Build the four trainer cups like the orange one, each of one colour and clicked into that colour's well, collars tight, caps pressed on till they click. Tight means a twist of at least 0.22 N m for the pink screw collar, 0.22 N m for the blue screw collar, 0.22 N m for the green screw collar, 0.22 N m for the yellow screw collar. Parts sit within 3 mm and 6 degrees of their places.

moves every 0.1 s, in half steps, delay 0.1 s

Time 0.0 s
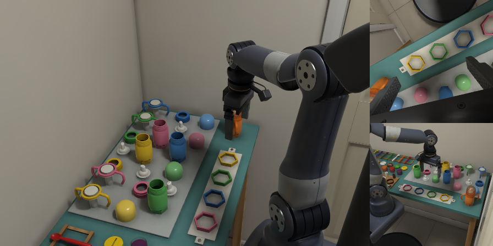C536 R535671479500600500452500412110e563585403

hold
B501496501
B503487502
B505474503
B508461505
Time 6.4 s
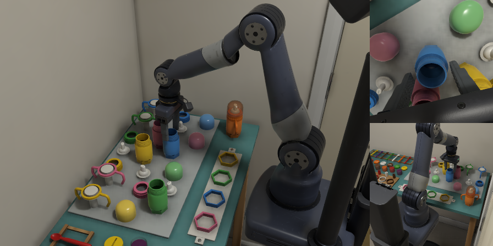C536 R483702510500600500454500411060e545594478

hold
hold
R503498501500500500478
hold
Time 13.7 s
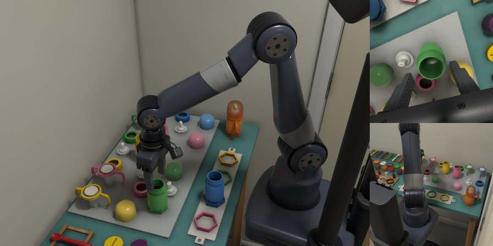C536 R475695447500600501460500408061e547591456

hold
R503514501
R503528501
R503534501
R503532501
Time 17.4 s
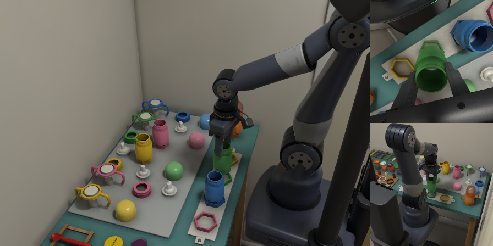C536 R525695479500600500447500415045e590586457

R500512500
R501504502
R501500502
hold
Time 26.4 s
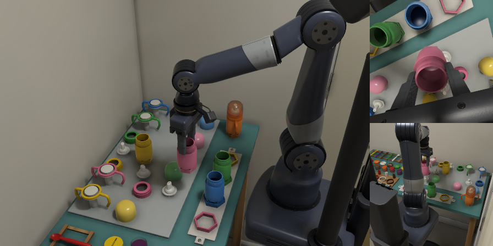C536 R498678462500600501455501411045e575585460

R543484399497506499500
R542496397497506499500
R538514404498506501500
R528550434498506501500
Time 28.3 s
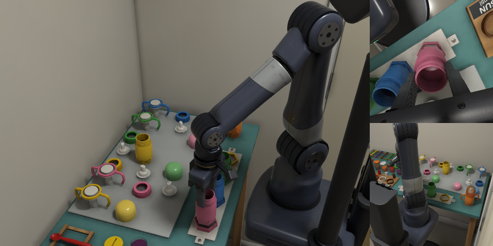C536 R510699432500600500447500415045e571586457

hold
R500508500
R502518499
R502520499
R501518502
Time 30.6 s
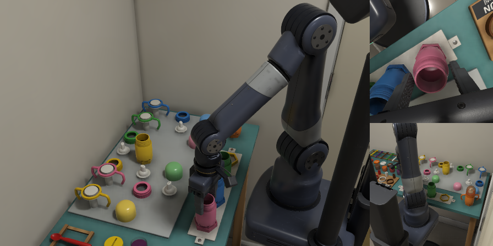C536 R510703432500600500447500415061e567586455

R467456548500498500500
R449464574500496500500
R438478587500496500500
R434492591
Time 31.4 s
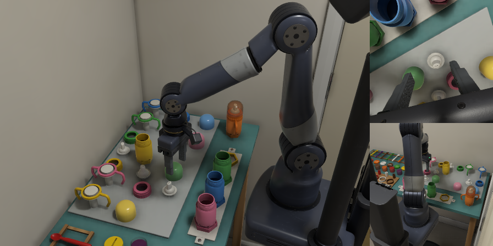C536 R487694464500600499450500413061e559588461

R432502592503496501500
R434502591
R435500590500496500500
R437500589500496500500
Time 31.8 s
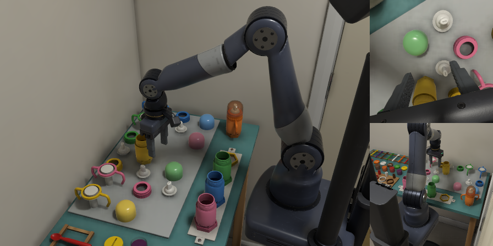C536 R472695484500600500453500412061e546592467

R443502579
R455502563503498501500
R471500543
R481498528501498502500
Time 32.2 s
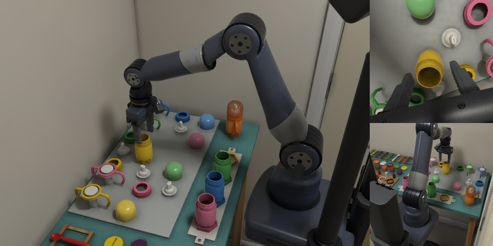C536 R461695500501600500455500411061e535598475

R492498514
hold
hold
hold
hold
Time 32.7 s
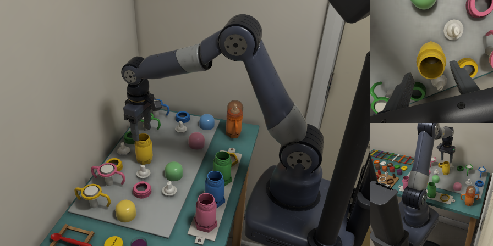C536 R459695503500600500455500411061e533600477

hold
R504498498
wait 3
R502514499
R502530499
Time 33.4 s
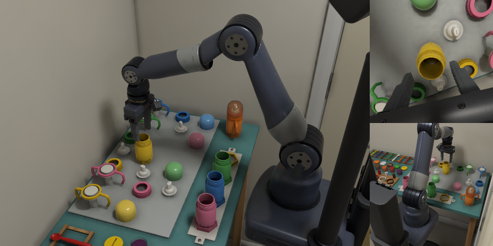C536 R460695502500600500455500411061e533600477

R502536499
R503532501
R503522501
R503510501
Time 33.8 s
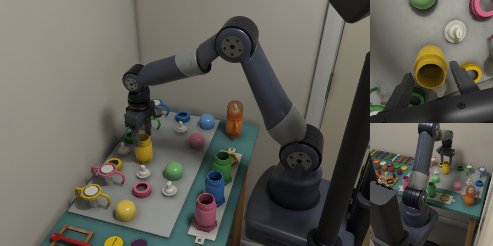C536 R460703502500600500455500411061e530602478

hold
hold
R502498499500500500478
hold
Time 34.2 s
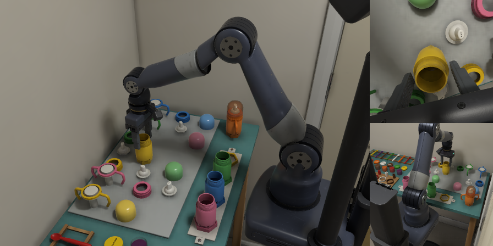C536 R460704502500600500455500411061e530602478

hold
hold
hold
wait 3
R512478500500496500500
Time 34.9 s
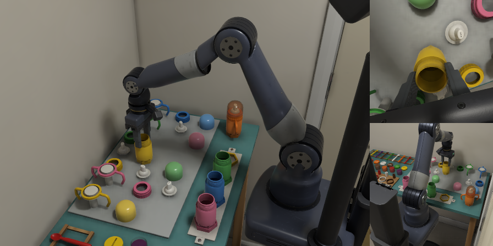C536 R460703502500600500455500411045e530602477

R530460500500492500500
R564462501500488500500
R596476500500484500500
R612486500500482500500
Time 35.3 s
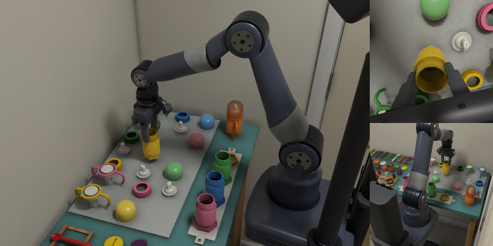C536 R472697502500600500463500407045e542595475

R612494500500482500500
R612498500500482500500
R612500500499482498500
R611500498501484497500
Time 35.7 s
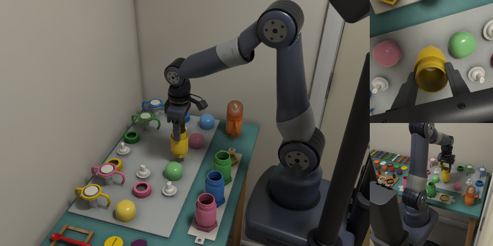C536 R494696502499600500475500403045e555589472

R609498499502484499500
R612498500500482500500
R607500500499482498500
R594502501501486497500
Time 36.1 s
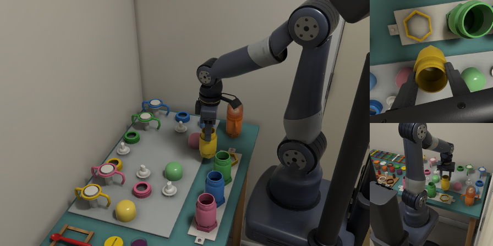C536 R518696502499600500488499401045e572586465

R575506500501488497500
R548512501500492500500
R523514501500494500500
R510510501
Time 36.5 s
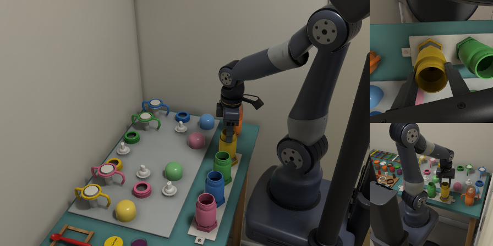C536 R532698502499600500496500400045e582585458

hold
hold
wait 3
R498500501
hold
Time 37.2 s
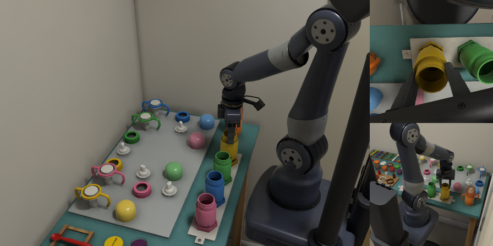C536 R532698502500600500497500400045e582585458

R498500501
hold
hold
R500508500
R502516499
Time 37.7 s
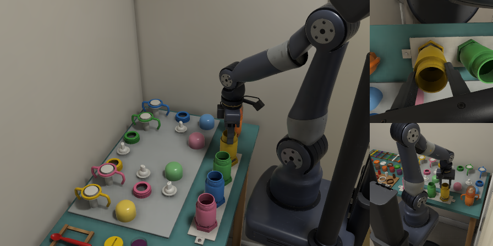C536 R532699502500600500497500400045e581585459

R502520499
R502518499
R500518500
R500520500
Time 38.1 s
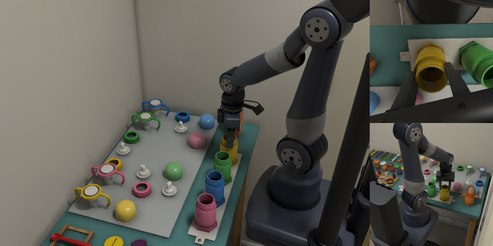C536 R532703502500600500497500400045e578585461

R502522499
R501528497
hold
R501526497
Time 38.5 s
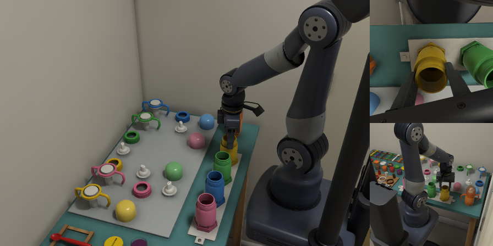C536 R532704502500600500497500400045e578585462

hold
hold
R501514497
R499502498500500500516
R499500498
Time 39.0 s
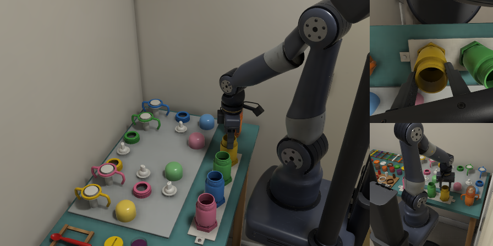C536 R532704502500600500496500400045e578585462

hold
hold
hold
hold
R493478504500502500500
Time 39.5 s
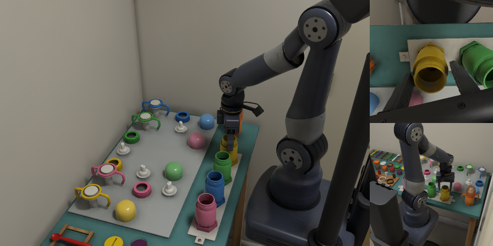C536 R532704501500600500497500400061e578585461

R480460513500504500508
R455458529500506500500
R428468544500508500511
R414482552500508500500
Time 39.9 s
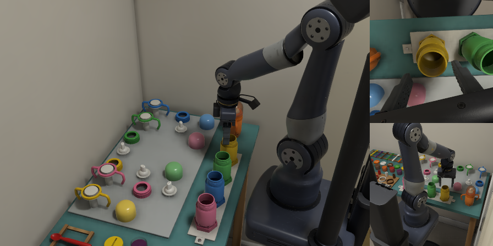C536 R527697505500600500494500400069e578585461

R413494554500508500500
R412500555498508501500
R412504555498508501500
R412504555501510502500
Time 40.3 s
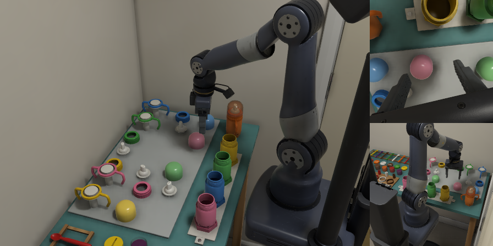C536 R508695516500600500488500401072e563588473

R413504554501508502500
R412504555501508502500
R412504555500508500500
R412504555500508500500
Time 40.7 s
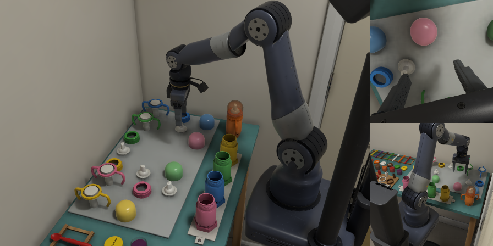C536 R489696528500600499481499402072e548594484

R412504555501508502500
R413506554501508502500
R416508551501508502500
R428518544501508502500
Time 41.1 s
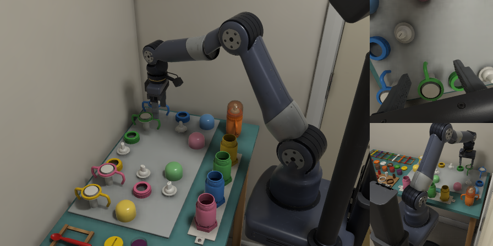C536 R468698542500600499474499403072e530609496

R448526533501506502500
R472526520501504502500
R489520508
R496512502
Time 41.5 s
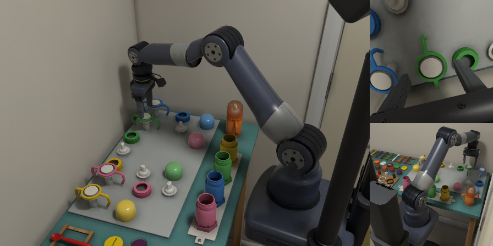C536 R458703548500600499471500404072e524617500

hold
hold
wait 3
R504496500
hold
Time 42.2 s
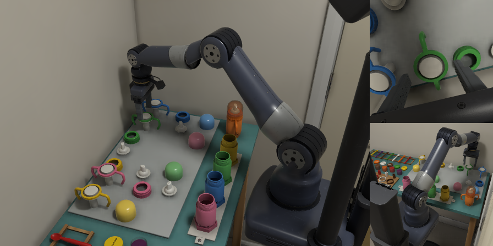C536 R457705548500600500470500404072e523618501

hold
hold
R504516498
R504532498
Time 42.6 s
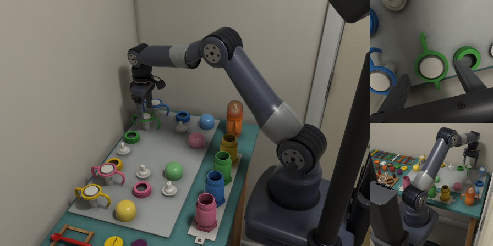C536 R457705548500600500470500404072e523617501

R502528499
R502512499
hold
R502500499
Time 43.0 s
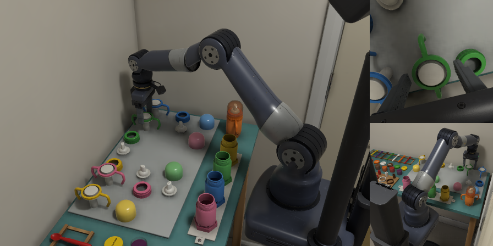C536 R458710548500600500470500404072e522619502

hold
R503498501500502500482
hold
R502498499500500500500
